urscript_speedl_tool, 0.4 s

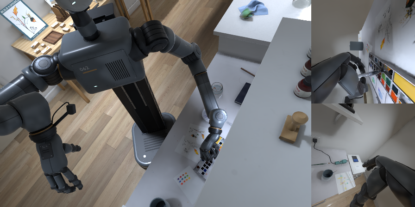R -369 538 154, 0 100 0, 17 0 -98, 96, tips 17 -13 122, 29 106 123, 6 107 125, -18 107 121. L 66 1002 279, 26 66 -70, 87 15 46, 1, tips 17 -33 108, 25 -57 109, 6 -44 69, -13 -41 62. Base. Camera 1796, -19 82 54, 98 22 0

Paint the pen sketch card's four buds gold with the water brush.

speedl(in_tool([0.000, 0.000, 0.000, 0.00, 0.00, 0.00]), a=5) # right
rq_move(0) # right
set_thumb([0.000, 0.000, 0.000]) # right
set_index([0.000, 0.000, 0.000]) # right
set_middle([0.000, 0.000, 0.000]) # right
set_ring([0.000, 0.000, 0.000]) # right
speedl(in_tool([-0.003, -0.016, 0.004, 0.00, 0.00, 0.00]), a=5) # left
rq_move(254) # left
set_thumb([0.000, 0.000, 0.000]) # left
set_index([0.000, 0.000, 0.000]) # left
set_middle([0.000, 0.000, 0.000]) # left
set_ring([0.000, 0.000, 0.000]) # left
set_base([0.000, 0.000, 0.000])
